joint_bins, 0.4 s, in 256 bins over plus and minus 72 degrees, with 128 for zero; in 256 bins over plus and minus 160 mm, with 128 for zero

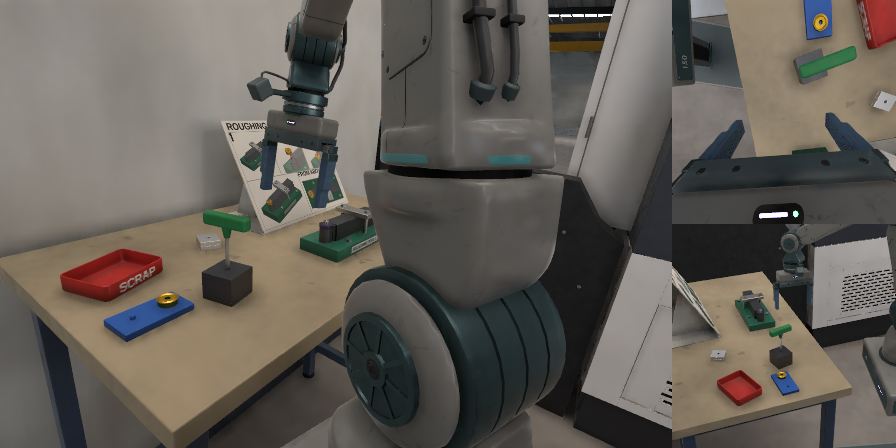R joints 6 8 -17 114 10 61 48, 439 -125 191, 1 11 -99, 97 24 4, 110. Torso joints 520. Base. Camera -47 198 338, 71 -62 -32, -63 -77 8

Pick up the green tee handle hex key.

114 136 138 118 118 126 137 255 128 128 128 128
